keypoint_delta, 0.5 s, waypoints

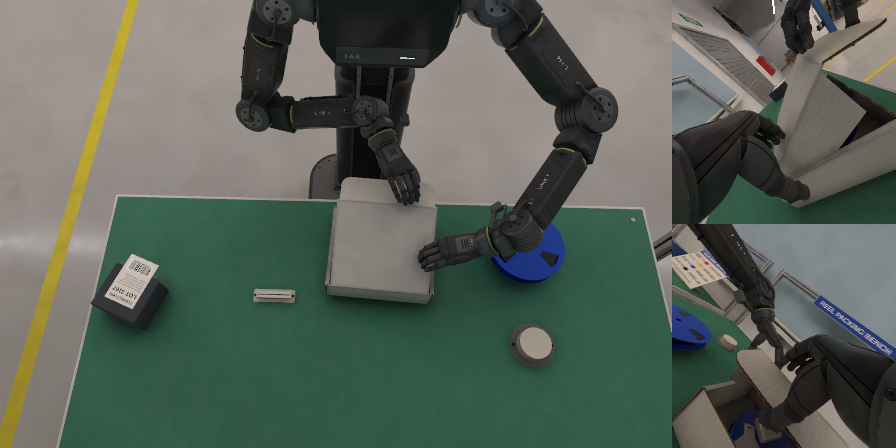R 152 1019 536, 24 81 -54, 33 -59 -73, 60, tips 13 0 103, 18 73 105, 3 73 105, -11 74 102, -23 76 92. L 219 1077 401, -29 95 -5, 95 30 8, 65, tips 13 -1 105, 16 -79 105, 4 -78 105, -11 -78 102, -23 -78 91. Base. Camera 1194, -1 91 41, 100 1 0

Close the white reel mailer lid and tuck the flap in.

R497503522507492484500496499t497508500i500500500r500500500l500500500 L498505501499498501507503503t500500500i505508500m500500500r500501500l500500500 B500500500
